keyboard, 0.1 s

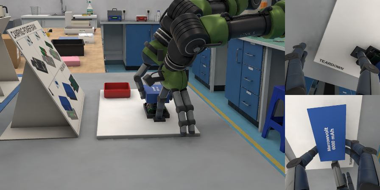R 44 256 1005, 0 100 0, 100 0 9, 58, tips 0 -40 145, 12 35 146, -12 35 146. L 79 299 892, 1 100 -3, -42 3 91, 126, tips 0 75 145, 12 -74 147, -12 -74 147. Base. Camera 1149, 0 25 97, 100 -1 0

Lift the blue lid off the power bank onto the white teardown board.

R> x15 L> x9
